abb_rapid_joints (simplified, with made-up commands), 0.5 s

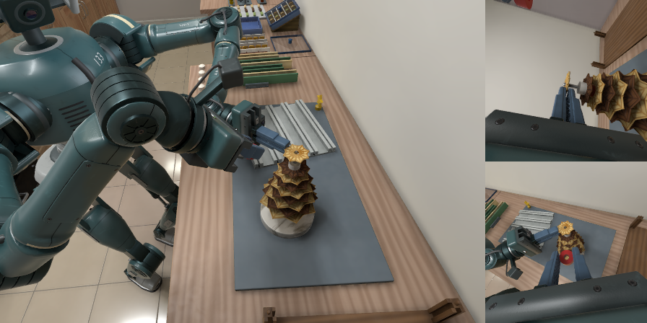R joints 86 28 -44 79 -93 88 -13, 581 -93 334, 36 62 -70, 87 -49 1, 23. L joints 100 28 -110 108 -5 -63 20, 608 22 243, 96 -28 0, 0 -1 -100, 3. Torso joints 334. Base. Camera 701 -381 635, -29 62 -73, 92 39 -4
T_ROB_R: MoveAbsJ [85.8,28.5,-44.2,79.4,-93.1,87.5,-12.8], v10, fine, tool0;
T_ROB_R: g_MoveTo 23.1;
T_ROB_L: MoveAbsJ [99.7,28.0,-109.9,108.1,-5.5,-63.1,19.7], v10, fine, tool0;
T_ROB_L: g_MoveTo 3.3;
Set_torso [334.1];
Set_base [0.0,0.0,0.0];

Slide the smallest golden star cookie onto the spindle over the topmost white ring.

T_ROB_R: g_MoveTo 20.3;
T_ROB_L: MoveAbsJ [96.9,27.7,-110.4,107.4,-8.5,-63.7,20.8], v50, fine, tool0;
T_ROB_L: g_MoveTo 6.1;
Set_base [0.0,0.1,0.0];
